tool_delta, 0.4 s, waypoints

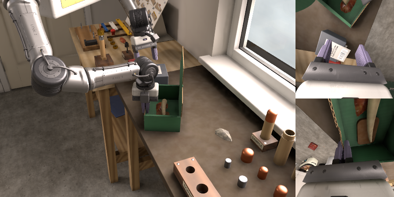R -14 673 890, 0 100 0, 100 0 -8, 3. L -10 569 1099, 17 95 -25, -93 7 -37, 65. Base. Camera 738, -1 58 82, 100 1 0

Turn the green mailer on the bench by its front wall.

R511490500500500549501 L500500500 B500500500
